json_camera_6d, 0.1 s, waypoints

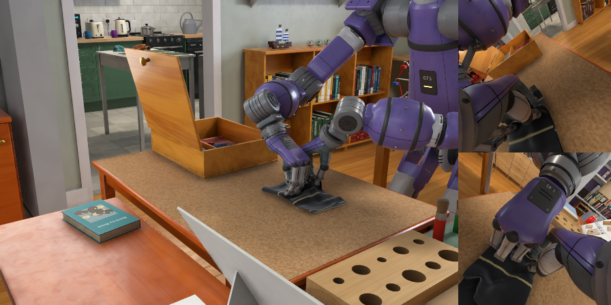R 162 91 1139, 1 95 31, 65 23 -73, 0, tips 17 38 125, 24 52 126, 2 49 126, -13 47 122. L 220 75 1185, 1 96 29, 65 22 -73, 0, tips 15 -40 124, 22 -54 124, 5 -53 126, -13 -49 122. Base. Camera 1239, -1 -95 -30
{"right": {"position": [0.162, 0.091, 1.139], "rotation": [0.762, -0.203, 0.614, 0.647, 0.229, -0.727], "gripper": 0.000, "thumb": [0.017, 0.038, 0.125], "index": [0.024, 0.052, 0.126], "middle": [0.002, 0.049, 0.126], "ring": [-0.013, 0.047, 0.122]}, "left": {"position": [0.220, 0.075, 1.185], "rotation": [0.762, -0.197, 0.616, 0.647, 0.219, -0.730], "gripper": 0.000, "thumb": [0.015, -0.040, 0.124], "index": [0.022, -0.054, 0.124], "middle": [0.005, -0.053, 0.126], "ring": [-0.013, -0.049, 0.122]}, "base": [0.000, 0.000, 0.000]}

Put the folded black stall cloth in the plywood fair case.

{"right": {"position": [0.161, 0.068, 1.134], "rotation": [0.762, -0.202, 0.615, 0.647, 0.222, -0.729], "gripper": 0.000, "thumb": [0.018, 0.068, 0.110], "index": [0.019, 0.034, 0.118], "middle": [0.004, 0.038, 0.120], "ring": [-0.013, 0.048, 0.122]}, "left": {"position": [0.223, 0.054, 1.179], "rotation": [0.766, -0.201, 0.611, 0.643, 0.226, -0.732], "gripper": 0.000, "thumb": [0.019, -0.068, 0.111], "index": [0.020, -0.041, 0.119], "middle": [0.005, -0.044, 0.121], "ring": [-0.012, -0.049, 0.121]}, "base": [0.000, 0.000, 0.000]}
